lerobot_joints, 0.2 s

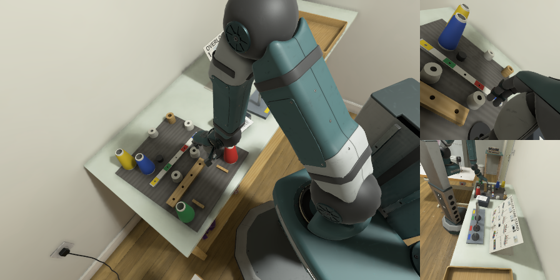R joints 66 34 140 -30 0, 240 -369 907, 0 1 -100, 40 -92 -1, 69, tips 15 5 124, 21 88 125, 4 89 125. Torso joints 719. Base. Camera 305 61 1636, -11 -54 -83, -92 37 -11
{"j1.pos": 66.1, "j2.pos": 33.7, "j3.pos": 139.6, "j4.pos": -29.9, "j5.pos": 0.4, "grip.pos": 72, "thumb_x.pos": 15.2, "thumb_y.pos": 4.8, "thumb_z.pos": 124.2, "index_x.pos": 21.2, "index_y.pos": 88.4, "index_z.pos": 125.1, "middle_x.pos": 4.4, "middle_y.pos": 88.8, "middle_z.pos": 125.2, "t1.pos": 718.7, "forward.pos": 0.0, "left.pos": 0.0, "turn_left.pos": 0.0}

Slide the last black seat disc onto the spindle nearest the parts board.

{"j1.pos": 70.8, "j2.pos": 40.7, "j3.pos": 136.0, "j4.pos": -33.7, "j5.pos": -0.2, "grip.pos": 72, "thumb_x.pos": 15.7, "thumb_y.pos": 5.1, "thumb_z.pos": 124.2, "index_x.pos": 21.3, "index_y.pos": 87.8, "index_z.pos": 125.1, "middle_x.pos": 4.4, "middle_y.pos": 88.6, "middle_z.pos": 125.2, "t1.pos": 718.7, "forward.pos": 0.0, "left.pos": 0.0, "turn_left.pos": 0.0}
